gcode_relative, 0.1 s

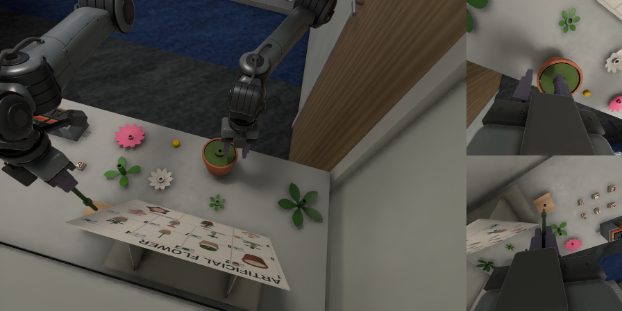R 438 -320 241, 1 0 -100, -55 -84 0, 9. L 291 60 124, 8 -1 -100, -6 -100 0, 46. Base. Camera 671 -39 731, -52 13 -85, 7 99 11

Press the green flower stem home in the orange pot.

T1 G91 G1 X-8.7 Y16.9 Z8.7 A0.0 B0.0 C0.0 S0.2
T2 G91 G1 X11.4 Y22.3 Z-2.7 A-0.5 B-3.2 C-0.1 S45.8
